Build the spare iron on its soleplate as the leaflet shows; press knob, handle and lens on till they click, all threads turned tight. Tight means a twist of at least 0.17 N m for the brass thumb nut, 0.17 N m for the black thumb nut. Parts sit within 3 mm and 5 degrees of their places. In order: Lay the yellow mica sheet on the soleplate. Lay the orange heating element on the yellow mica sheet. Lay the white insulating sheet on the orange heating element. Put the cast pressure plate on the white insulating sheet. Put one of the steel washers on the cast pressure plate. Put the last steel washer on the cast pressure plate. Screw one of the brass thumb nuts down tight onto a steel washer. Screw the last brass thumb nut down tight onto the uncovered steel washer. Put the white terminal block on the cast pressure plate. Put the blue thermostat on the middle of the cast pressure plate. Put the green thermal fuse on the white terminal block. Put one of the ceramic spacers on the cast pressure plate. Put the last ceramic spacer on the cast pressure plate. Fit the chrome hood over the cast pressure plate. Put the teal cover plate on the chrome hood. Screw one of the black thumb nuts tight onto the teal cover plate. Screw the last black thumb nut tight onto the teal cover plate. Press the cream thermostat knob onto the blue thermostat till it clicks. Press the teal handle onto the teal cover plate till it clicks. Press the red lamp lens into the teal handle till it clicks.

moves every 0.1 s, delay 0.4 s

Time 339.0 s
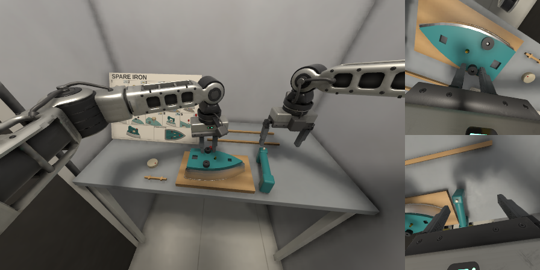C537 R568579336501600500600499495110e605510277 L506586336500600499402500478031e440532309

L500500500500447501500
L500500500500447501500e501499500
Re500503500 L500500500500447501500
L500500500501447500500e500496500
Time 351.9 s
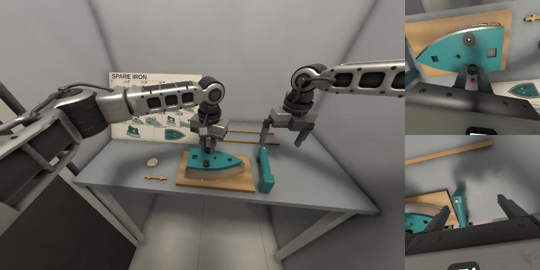C537 R568579336501600500600499494110e605509277 L506586336500600500410500543038e440533309

L498486500
L489479499498500501500e493488499
L477478499497499502500e485487498
L466487499495499502500e476491496
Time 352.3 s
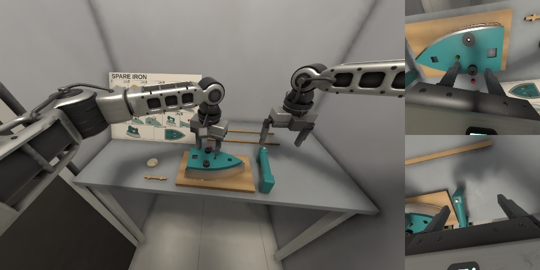C537 R568579336501600500600499494110e605509277 L506586336500600500410500543058e440533309

L457500499494499503500
L450508499493498503500
L446511497493498503500
L445512497492499503500
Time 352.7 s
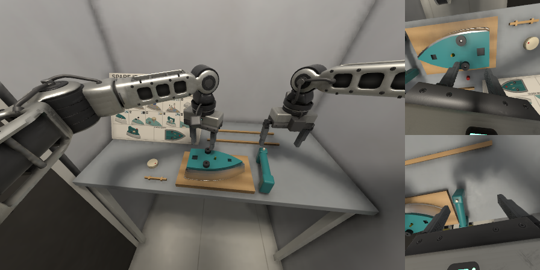C537 R568579336500600500600499494110e605510277 L500579336498600497410499543058e436529308

L446512498492499504500
L449513499493498504500e473504488
L454514498494498503500e476503488
L465516498495499502500
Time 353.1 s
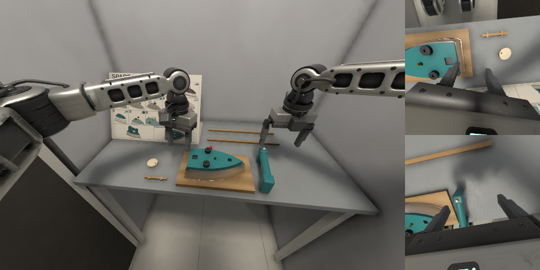C537 R568579336500600500600499495110e605510277 L478582335494599487409500541058e422531305

L477519499
L488518500498500501500
L495516500
L500509501
